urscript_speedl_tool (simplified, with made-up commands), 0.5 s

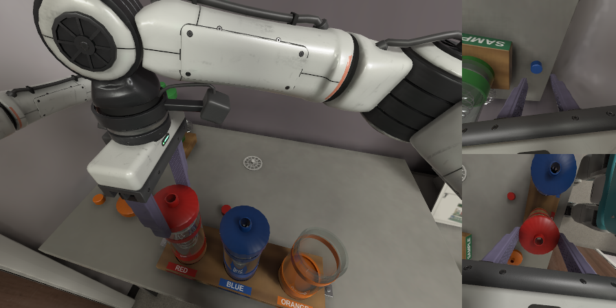R -99 298 173, 0 100 0, -18 0 -98, 81. L -335 453 574, -3 91 42, -100 0 -8, 50. Base. Head 3 45. Camera 515, 0 71 70, 100 0 0

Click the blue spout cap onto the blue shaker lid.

right: speedl(in_tool([0.000, 0.000, 0.000, 0.00, 0.00, 0.00]), a=5)
right: rq_move(116)
left: speedl(in_tool([0.011, 0.000, 0.024, 0.00, 0.00, 0.00]), a=5)
left: rq_move(156)
set_base([0.000, 0.000, 0.000])
set_head([0.00, 0.00])
